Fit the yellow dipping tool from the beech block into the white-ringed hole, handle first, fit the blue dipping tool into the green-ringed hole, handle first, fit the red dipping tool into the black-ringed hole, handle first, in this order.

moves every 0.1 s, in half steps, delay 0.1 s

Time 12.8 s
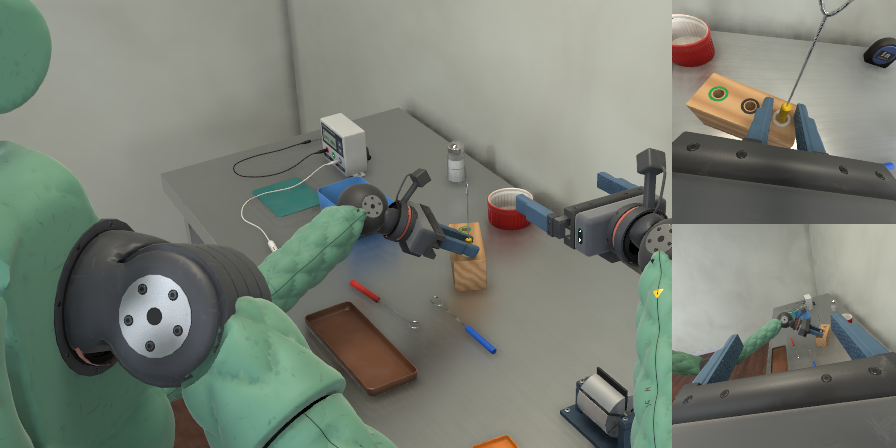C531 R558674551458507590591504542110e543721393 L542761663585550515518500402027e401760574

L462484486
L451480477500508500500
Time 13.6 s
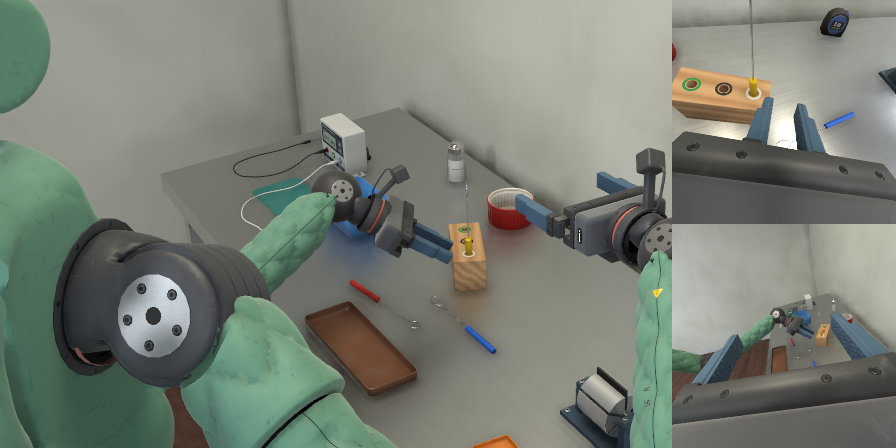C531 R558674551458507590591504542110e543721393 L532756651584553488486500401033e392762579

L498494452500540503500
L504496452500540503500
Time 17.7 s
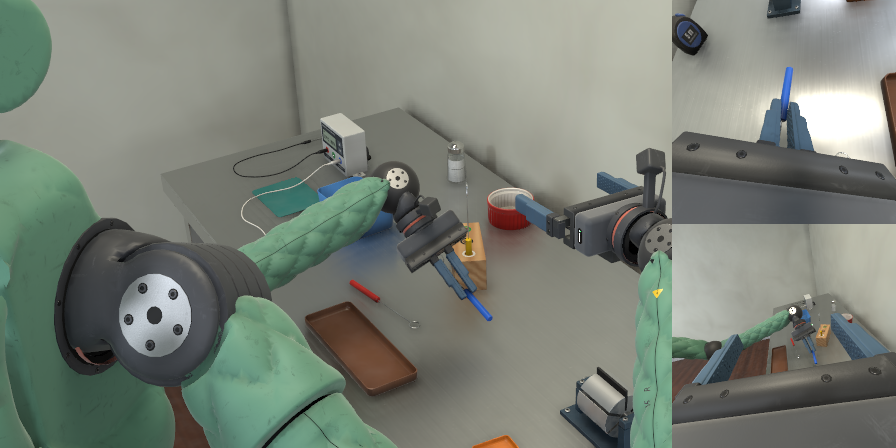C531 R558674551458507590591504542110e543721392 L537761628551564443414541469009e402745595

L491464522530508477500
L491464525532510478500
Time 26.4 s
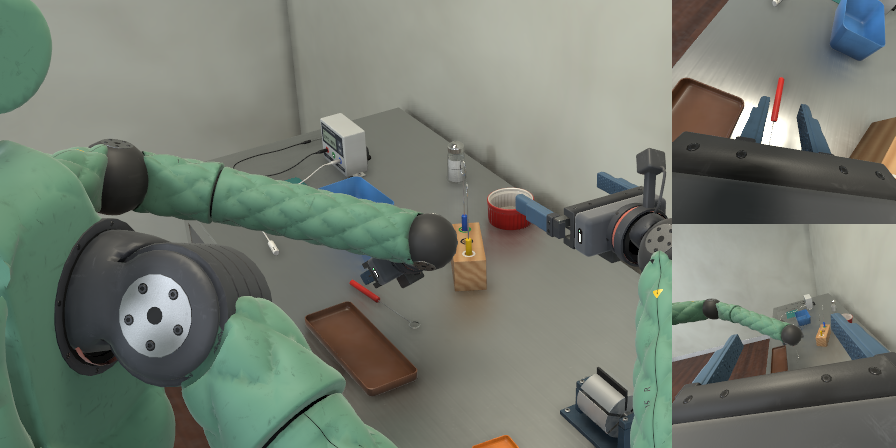C531 R558674551458507590591504542110e543722393 L499765654458563565582495557035e399696629

L496498498
hold
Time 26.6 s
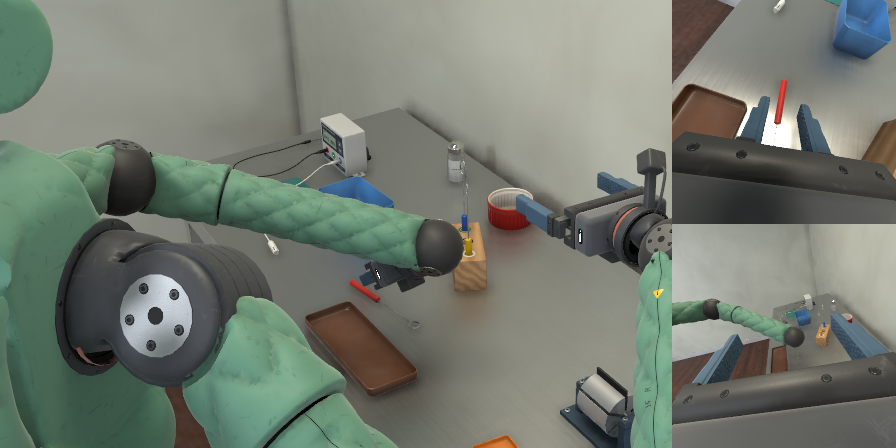C531 R558674551458507590591504542110e543722393 L498766654455561565582500557035e401696628

hold
hold
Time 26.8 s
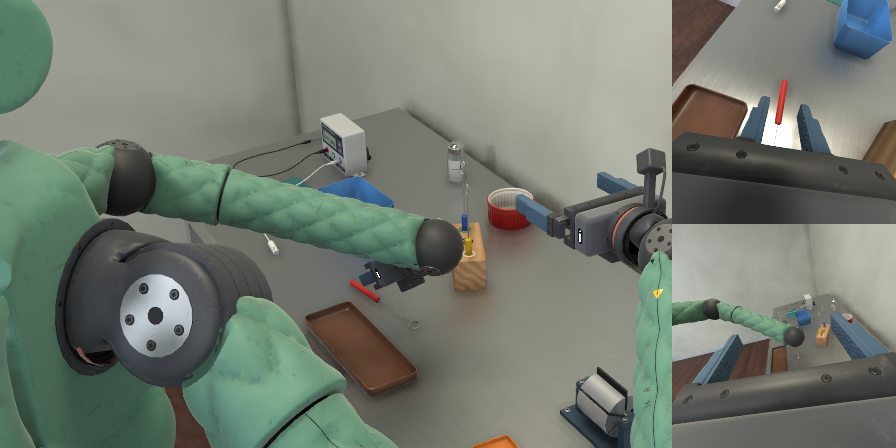C531 R558674551458507590591504542110e543722392 L498766654455561565582500557035e401696628

L499498499
L499500499
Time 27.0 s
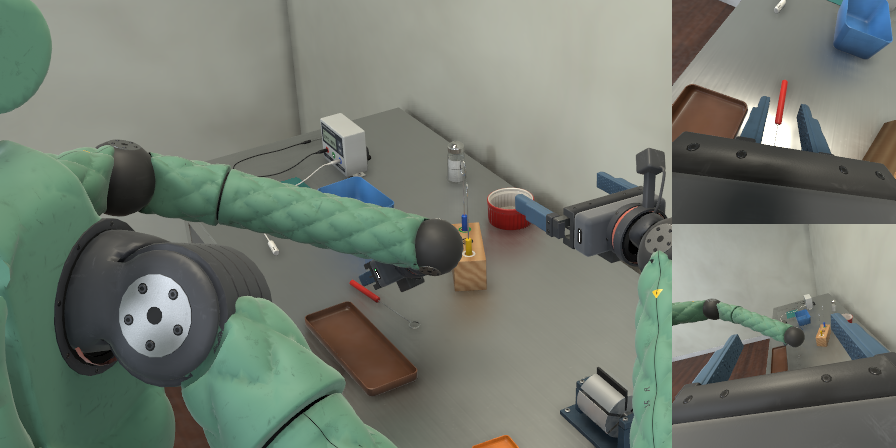C531 R558674551458507590591504542110e543722392 L498766654455561565582500557035e401696628

hold
hold
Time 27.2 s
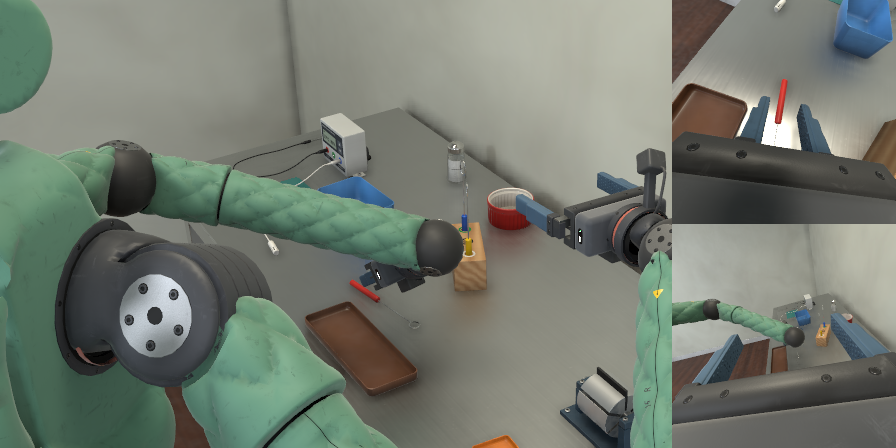C531 R558674551458507590591504542110e543722392 L498766654455561565582500557035e401696628

hold
L493520504
L491542508
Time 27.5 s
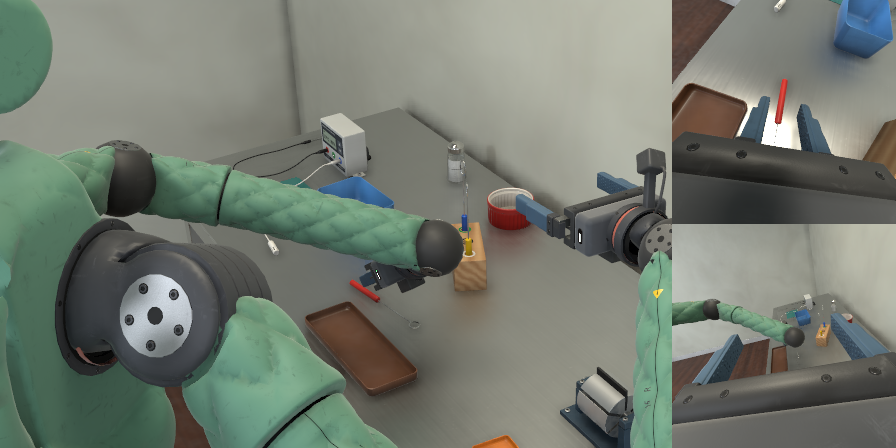C531 R558674551458507590591504542110e543722392 L498766654455561565582500557035e401696628

L493548507
L494536503
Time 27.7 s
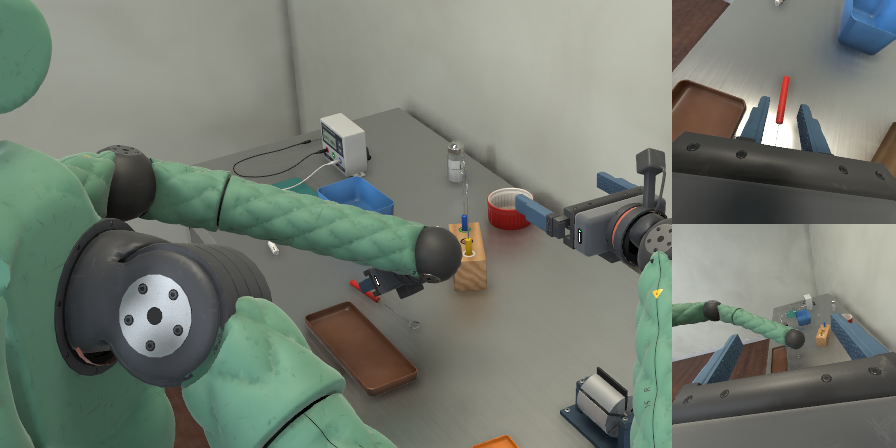C531 R558674551458507590591504542110e543722392 L497771655455561565582500557035e401699627

L496518501
L497504497
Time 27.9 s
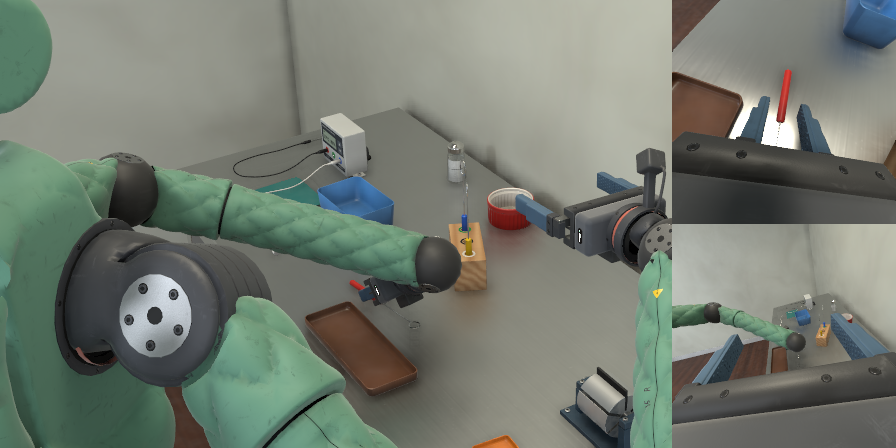C531 R558674551458507590591504542110e543722392 L497776656454561565582500557035e402701626

hold
L497496497500500500465
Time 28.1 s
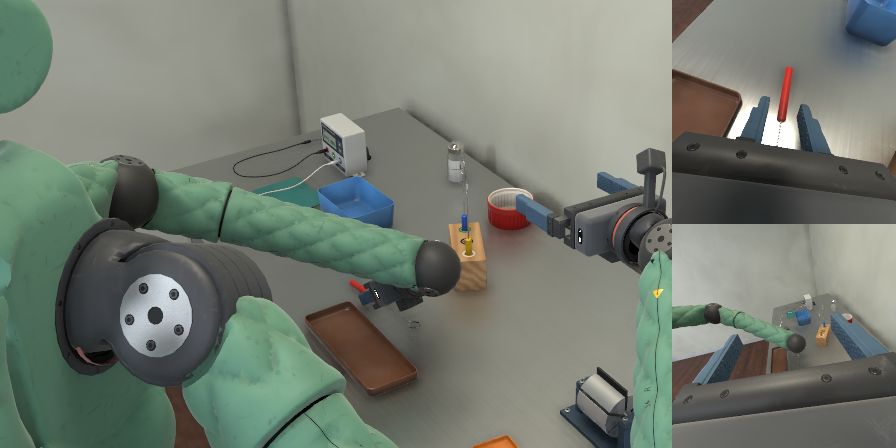C531 R558674551458507590591504542110e543722392 L497777656455561565582500557035e402702626

L497496500
hold
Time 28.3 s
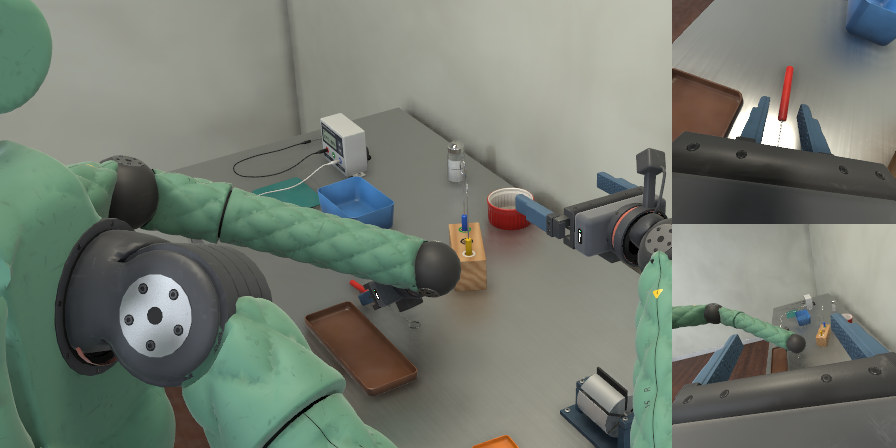C531 R558674551458507590591504542110e543722392 L497777656455561565582500557035e402702626

hold
hold
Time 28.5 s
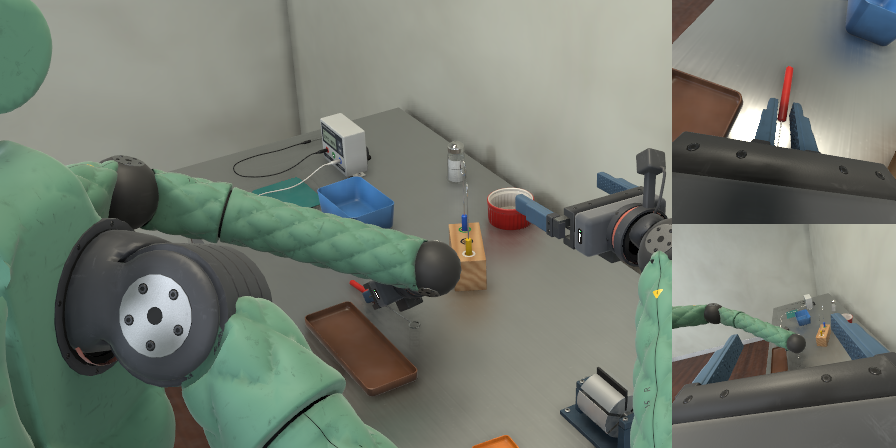C531 R558674551458507590591504542110e543722393 L497777656454561565582500557010e402702626

hold
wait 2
L500480500503500494500
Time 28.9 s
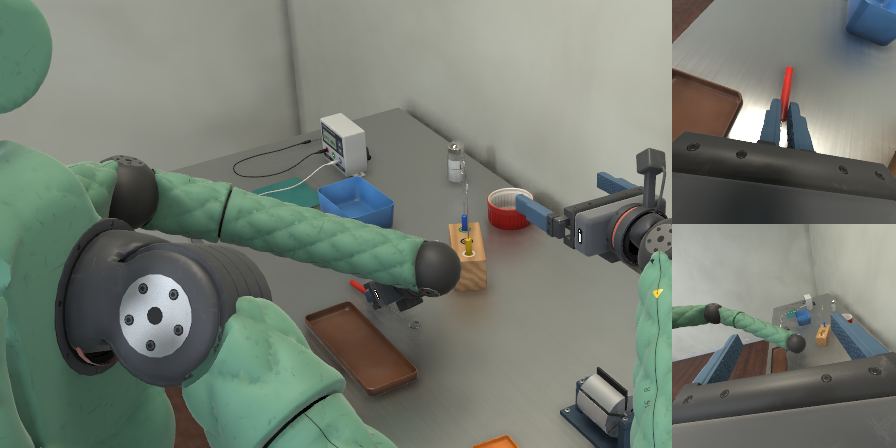C531 R558674551458507590591504542110e543722393 L497777656454561565582500557009e402702626

L501464501503502486500
L503460503502502476500e480484516
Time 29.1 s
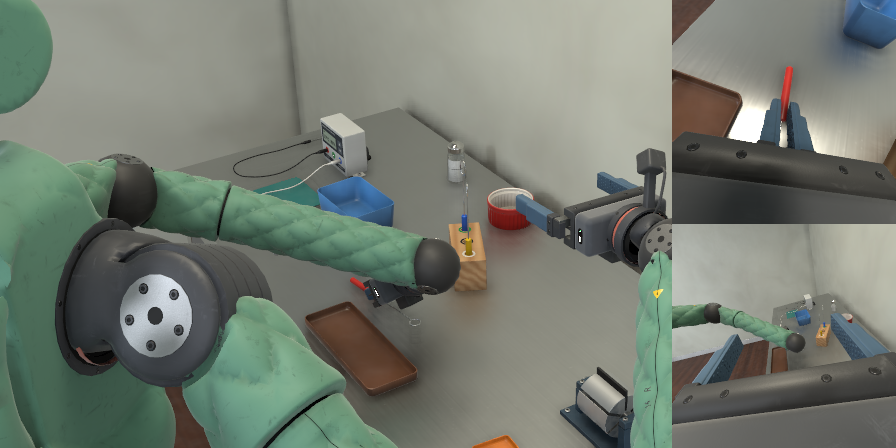C531 R558674551458507590591504542110e543722393 L498774656457561566582497557009e401701626

L504468504502502468500e470490518
L508472503504502463500
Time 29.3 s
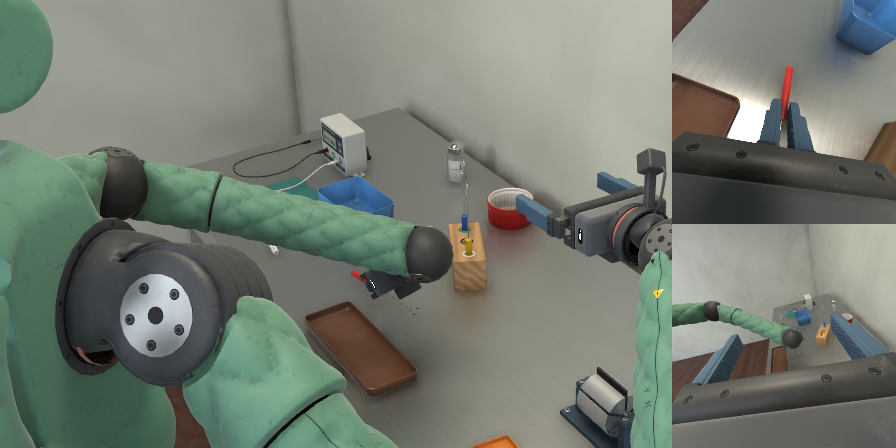C531 R558674551458507590591504542110e543722393 L498770656464565567582488556009e397699629

L510474505501500463500
L511472506498500460500
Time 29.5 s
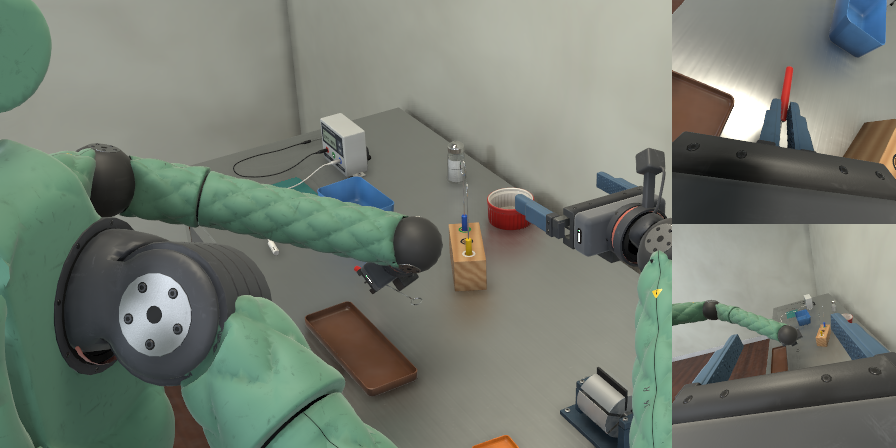C531 R558674551458507590591504542110e543722392 L499768657473569567580476556009e393699632

L514470506497500462500
L513470507494498462500
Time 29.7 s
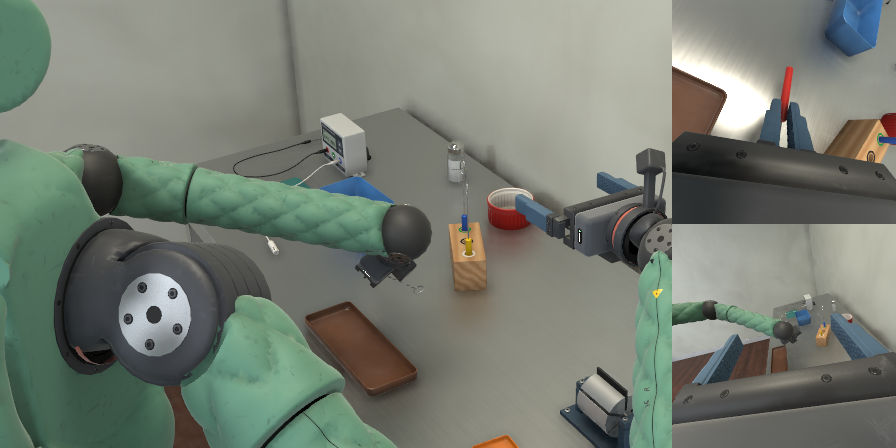C531 R558674551458507590591504542110e543722392 L501765658483573566575466556009e388699634

L514470506490496463500
L515470507488496464500
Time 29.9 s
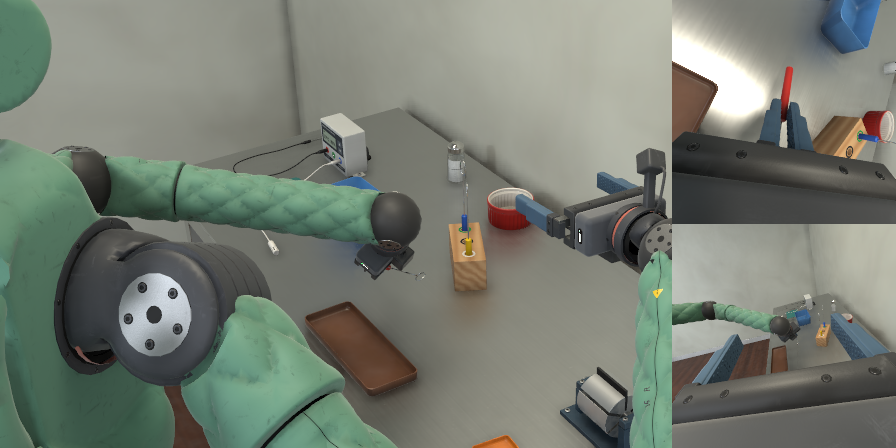C531 R558674551458507590591504542110e543722392 L503762658493577564569458558009e383700635

L518470510487496466500
L519470512484494466500e482512501
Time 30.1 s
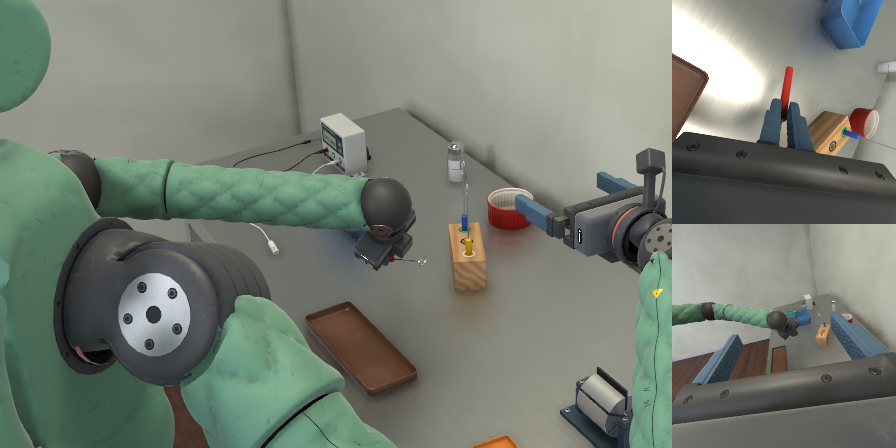C531 R558674551458507590591504542110e543722392 L505759659502580560562452562009e378702636

L519470512484492466500
L524470513483492467500
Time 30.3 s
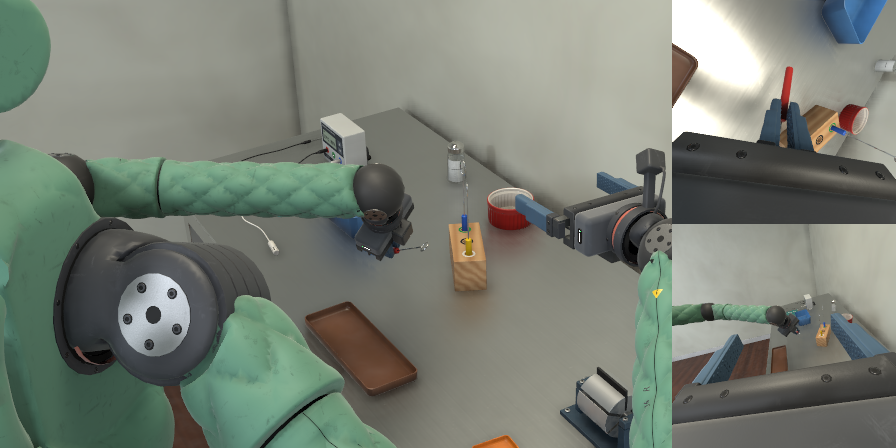C531 R558674551458507590591504542110e543722392 L507756661511583555554449567009e375703636

L525472512481492468500
L526470516480490470500
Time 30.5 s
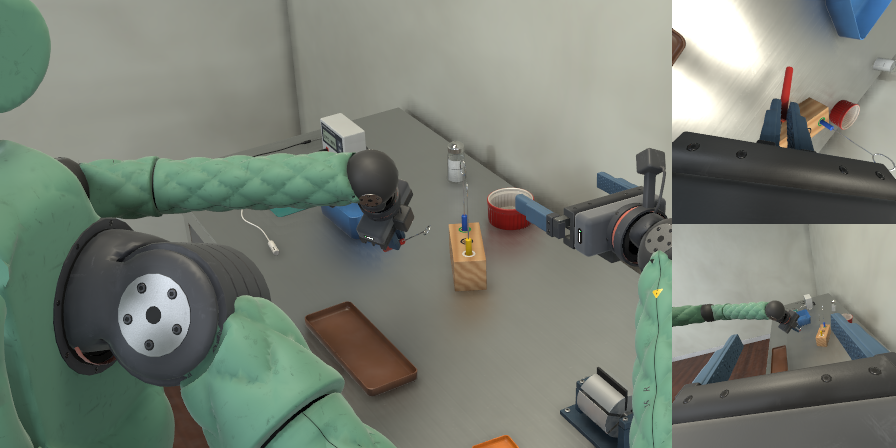C531 R558674551458507590591504542110e543722393 L510753662519585549546448572009e373705636

L526472516478490471500
L531472518478490471500
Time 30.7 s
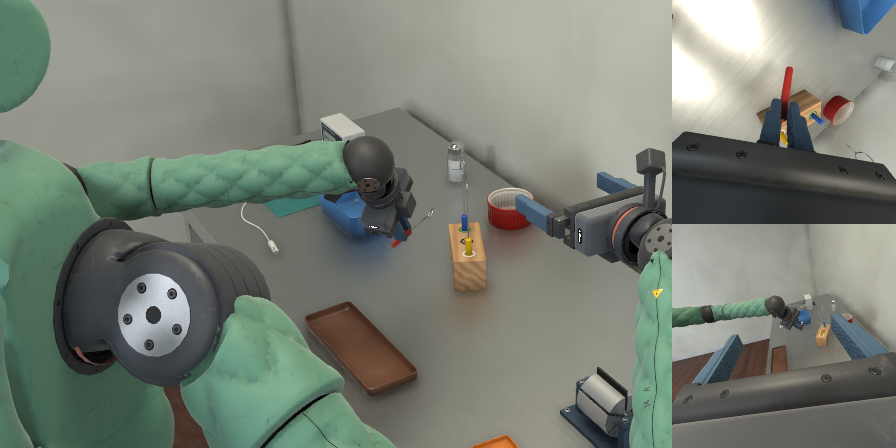C531 R558674551458507590591504542110e543722392 L513751664526586543538450578009e372707636

L532474519478488471500
L532478516477488472500
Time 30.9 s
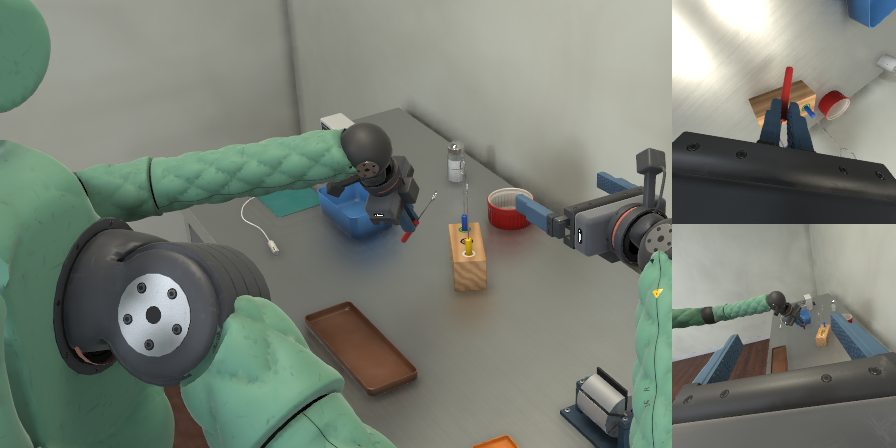C531 R558674551458507590591504542110e543722392 L517748666534587537529453583009e372709635

L533478518475490474500
L535480517472490474500
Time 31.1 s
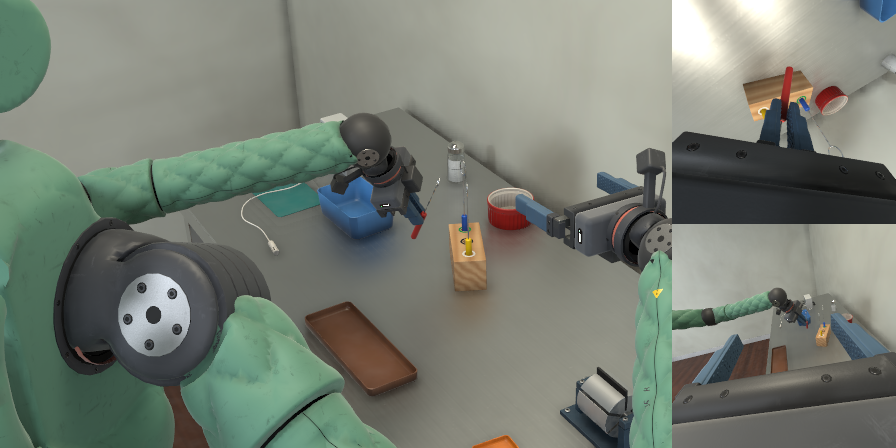C531 R558674551458507590591504542110e543722392 L521746668541586530521459589009e373711633

L535484514472490477500
L535486514471490478500
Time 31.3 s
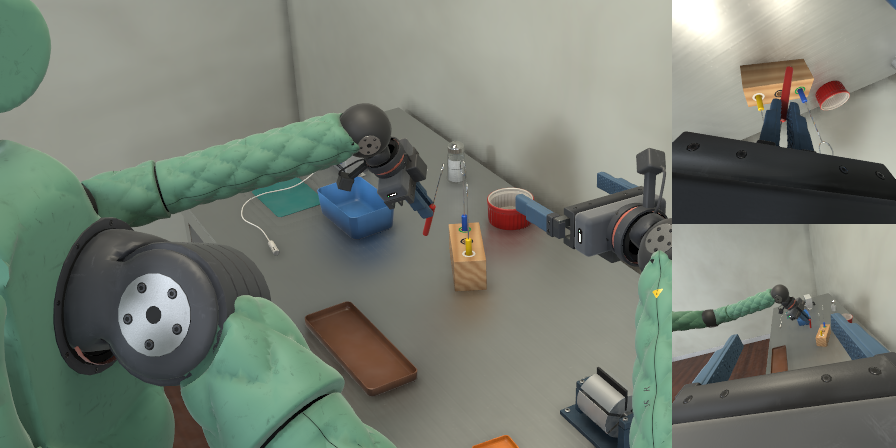C531 R558674551458507590591504542110e543722392 L525745670547585523514467593009e375713632

L535488511469490479500e541506483
L534494509468492481500
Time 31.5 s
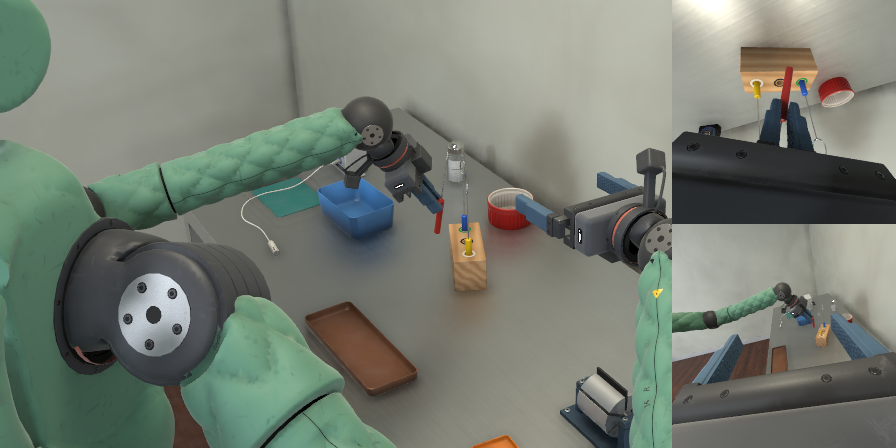C531 R558674551458507590591504542110e543722392 L529743671553584515509477597009e378714630

L534496507468494484500
L534502504475494491500
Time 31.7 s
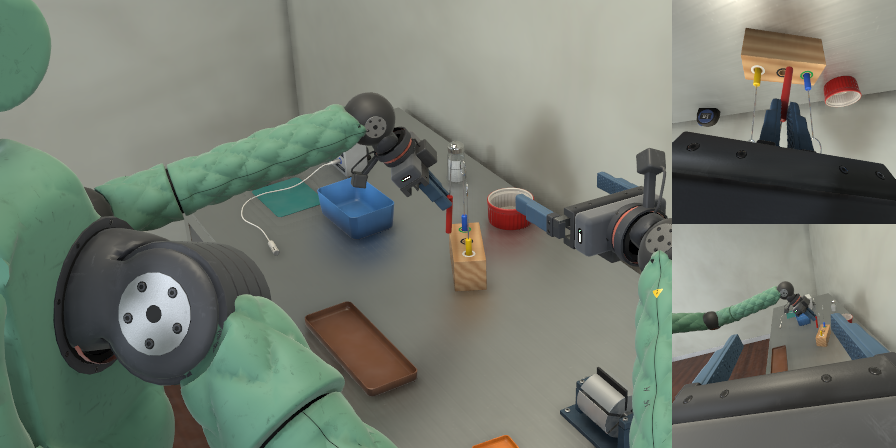C531 R558674551458507590591504542110e542722392 L533743672558581506505489599009e381715629

L535504502483496494500
L523502501
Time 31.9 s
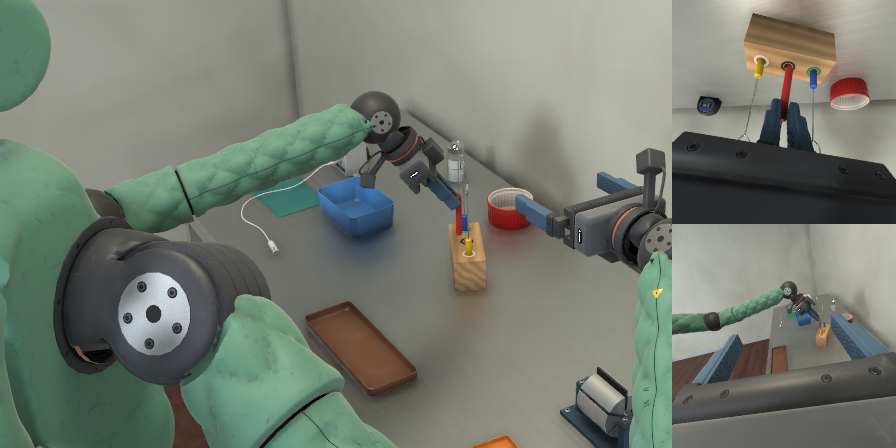C531 R558674551458507590591504542110e542722392 L538744673560580500503498600009e386715627

L504498499499500499500
hold
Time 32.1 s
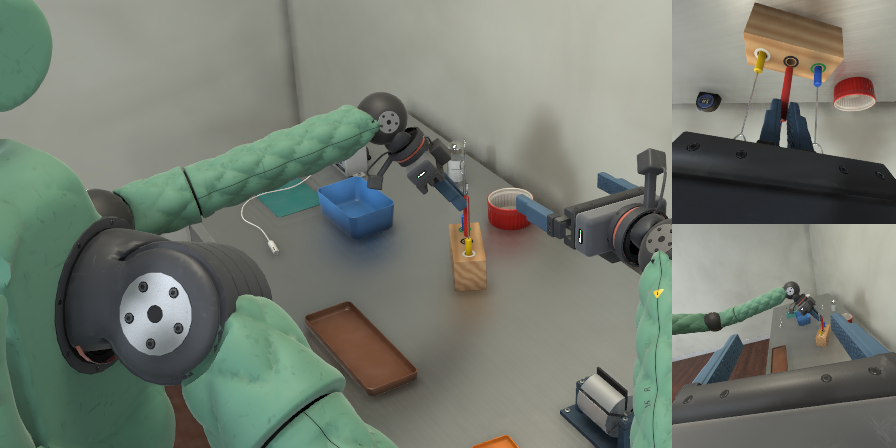C531 R558674551458507590591504542110e542722392 L540745673561580499503500600009e389715625

hold
hold
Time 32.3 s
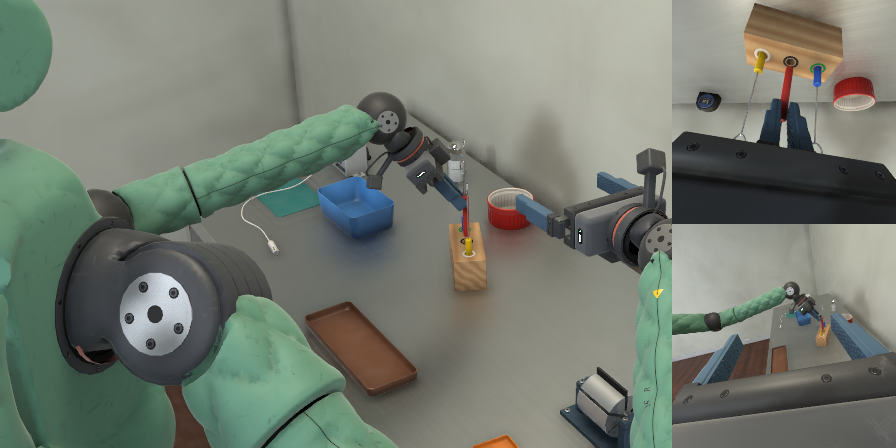C531 R558674551458507590591504542110e542722392 L539745673561579498503500600009e389715625

hold
L499494499
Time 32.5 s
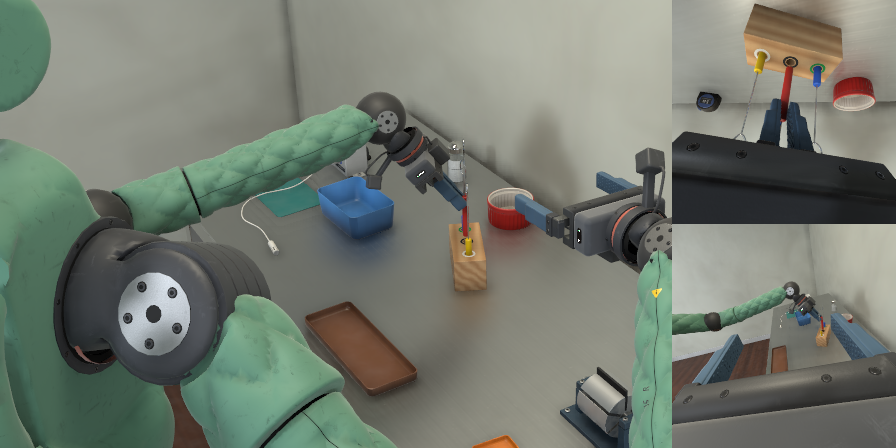C531 R558674551458507590591504542110e542722392 L539745673561579498503500600009e389715625

L499494499
hold
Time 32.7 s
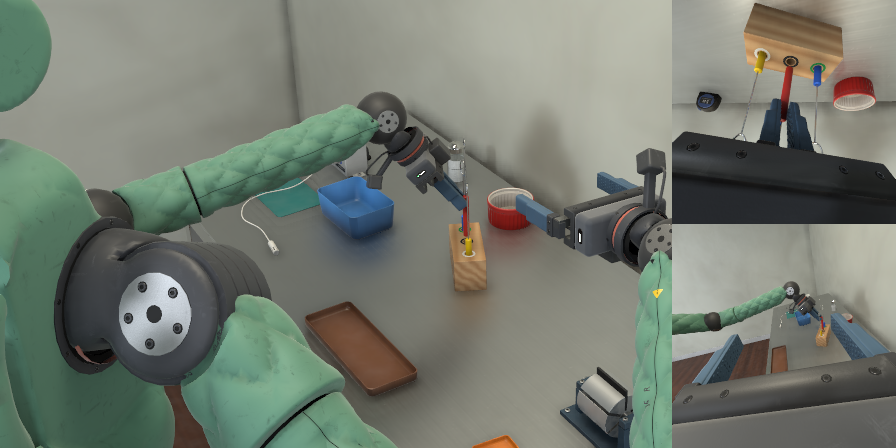C531 R558674551458507590591504542110e542722392 L540744673561580498503500600009e389715625

hold
L496502498
L496508498
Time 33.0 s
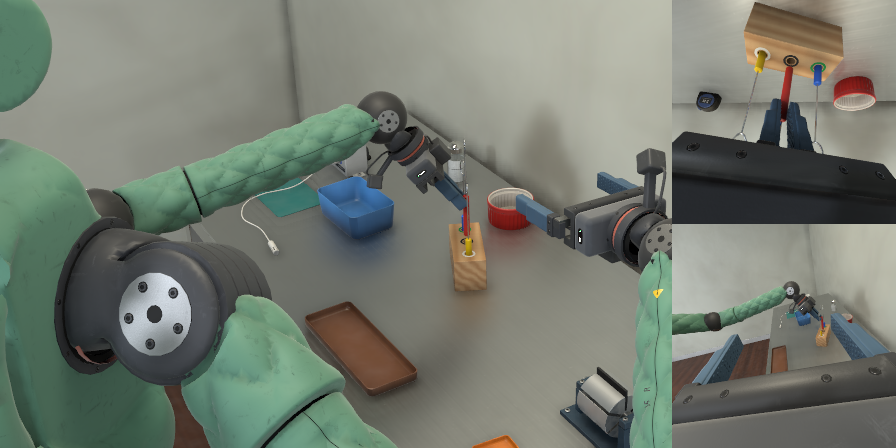C531 R558674551458507590591504542110e542722392 L540744673561580498503500600009e389715625

L497512500
L497512500
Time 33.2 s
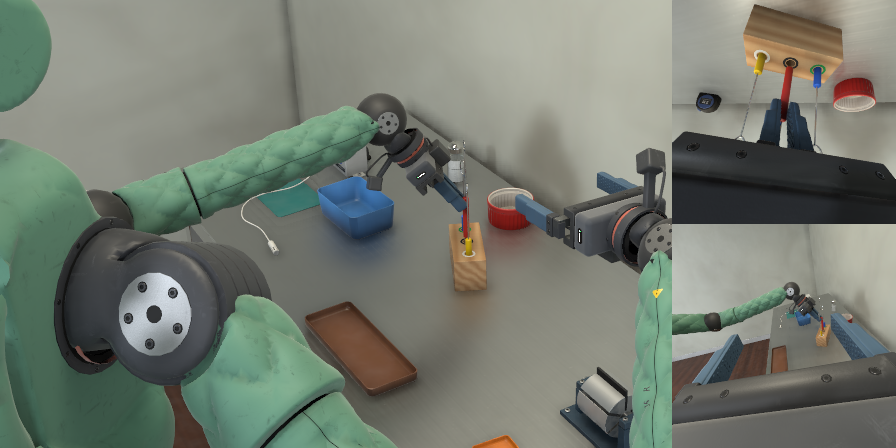C531 R558674551458507590591504542110e542722392 L539746673561580498503500600009e389716625

L496514498
L496514498
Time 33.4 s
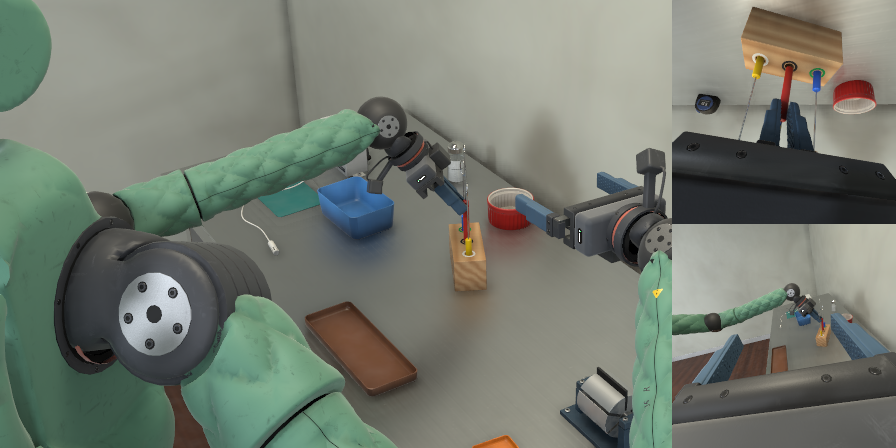C531 R558674551458507590591504542110e542722392 L540747673561579498503500600009e389716625

hold
hold
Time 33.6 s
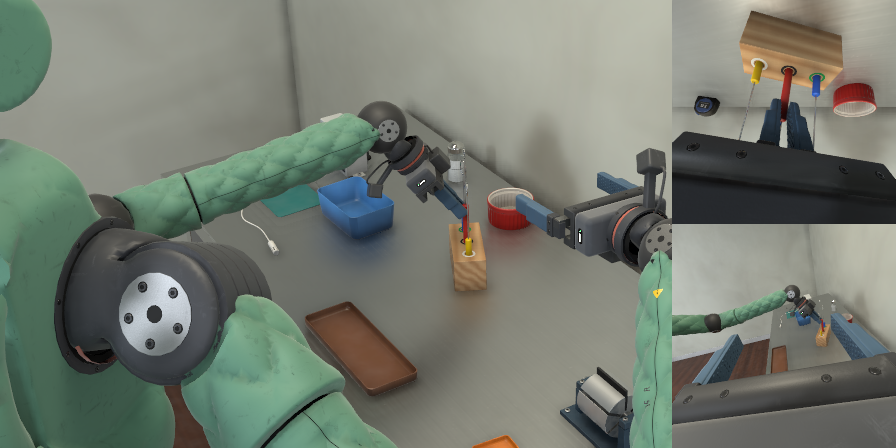C531 R558674551458507590591504542110e542722392 L539749673561579498503500600009e389717624

L497496497
hold
hold
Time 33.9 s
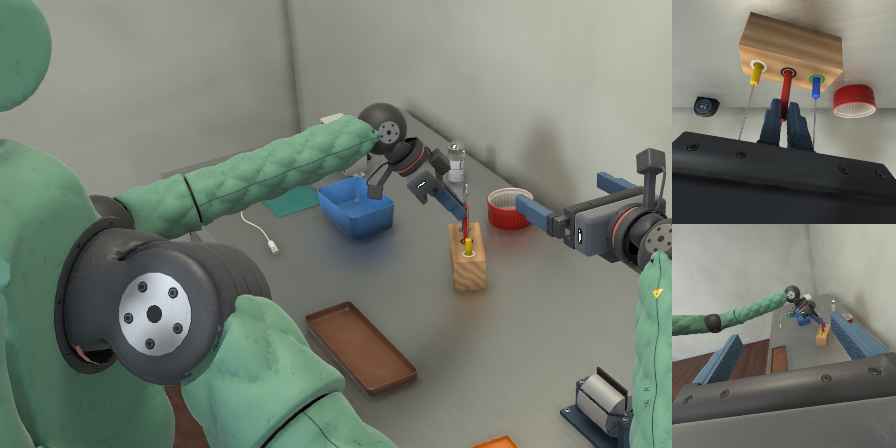C531 R558674551458507590591504542110e542722392 L539750673561580498503500600009e389717624

hold
L497512500
L497528500
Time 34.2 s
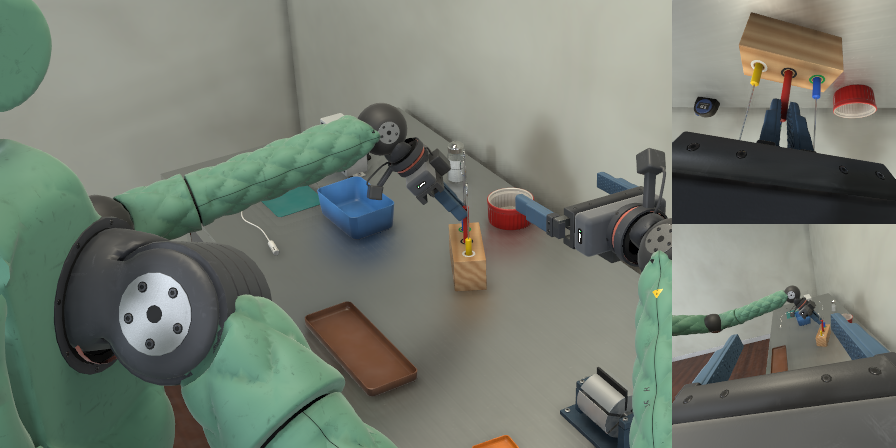C531 R558674551458507590591504542110e542722392 L539750673561580499503500600009e389717624

L497538497
L497536497
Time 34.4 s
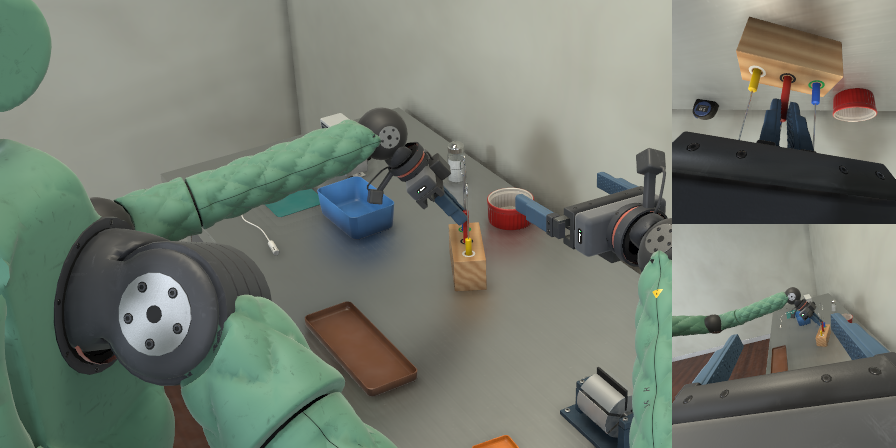C531 R558674551458507590591504542110e542722392 L539753673561580498503500600009e390718623

L497530500
L497520500
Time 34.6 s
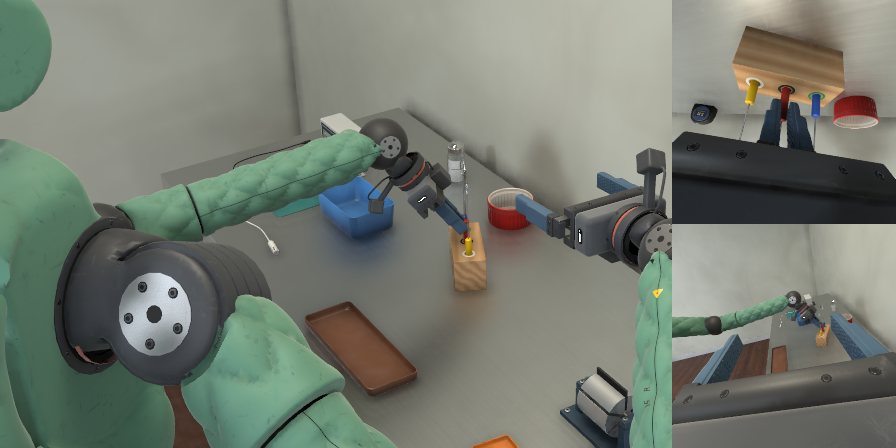C531 R558674551458507590591504542110e542722392 L539758673561580498503500600009e390720622

L497508497
hold
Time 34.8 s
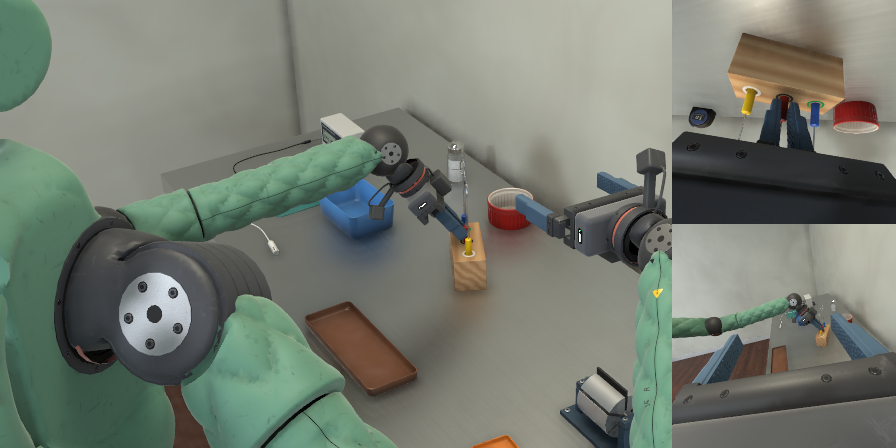C531 R558674551458507590591504542110e542722392 L539760673561579498503500600009e390721621

hold
hold
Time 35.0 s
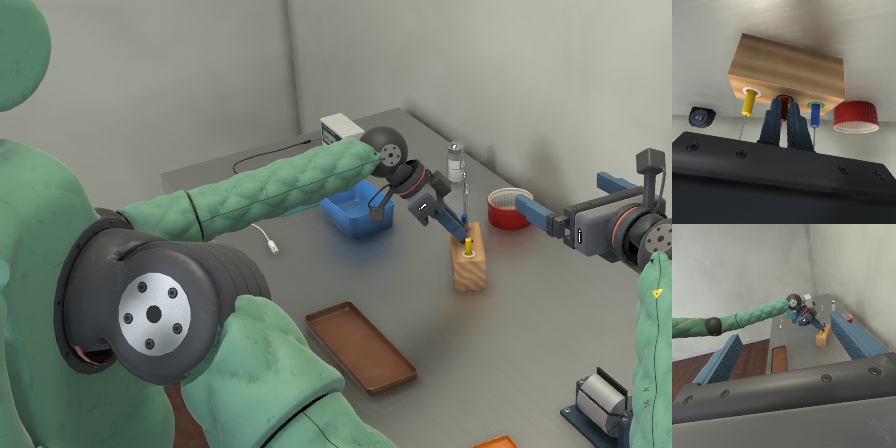C531 R558674551458507590591504542110e542722392 L539760673561579499503499600009e390721621

L496502498499500501517
hold
hold
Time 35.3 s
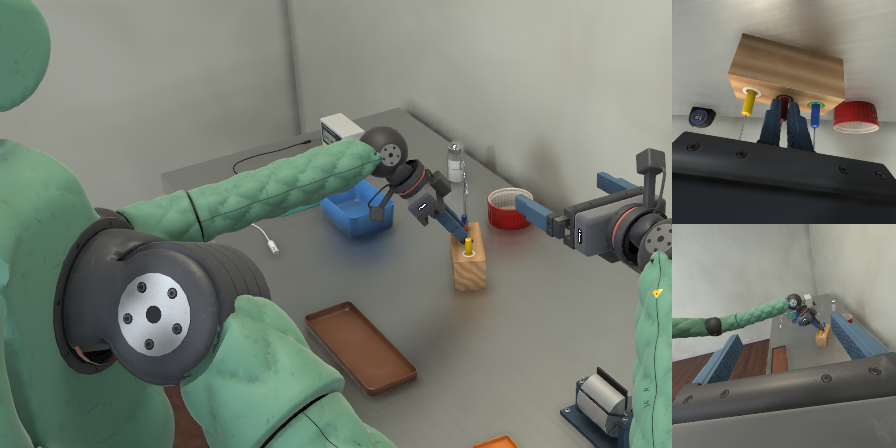C531 R558674551458507590591504542110e543722392 L539760673561579499503500600009e390721621

L499498499
L487490498
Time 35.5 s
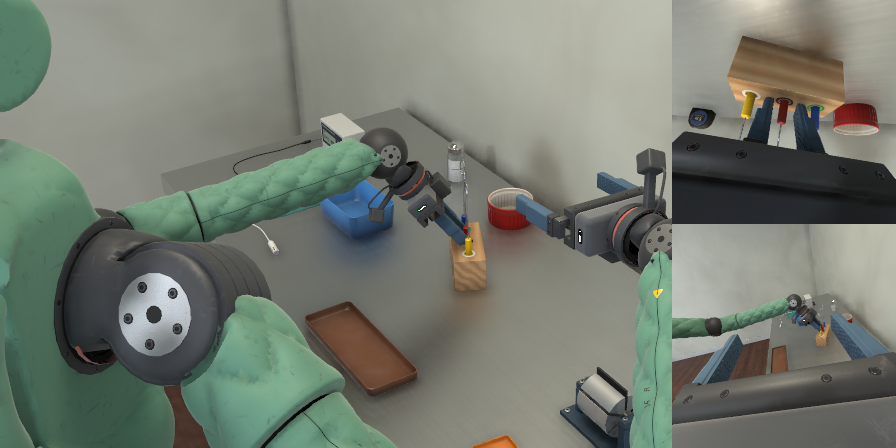C531 R558674551458507590591504542110e543722392 L539761673561579498503500600026e390722621

L466486499
L442478503e457504516
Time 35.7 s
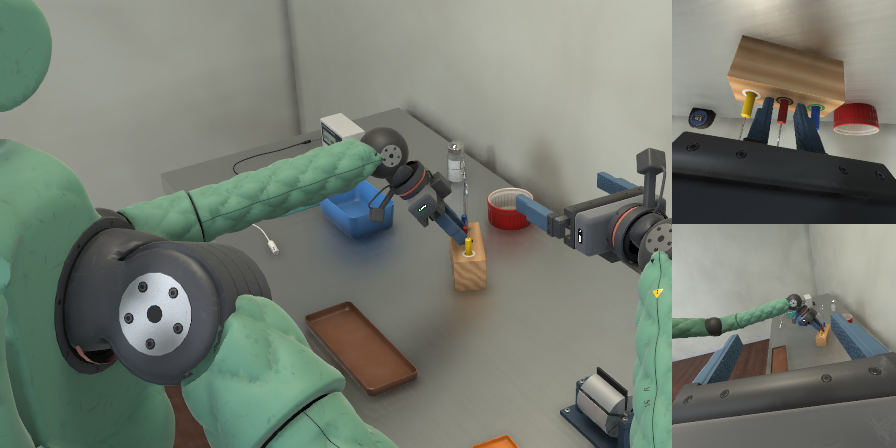C531 R558674551458507590591504542110e542722392 L539761673561580498503500600026e389722622

L425468508e440504518
L415458515500500500540e434502518
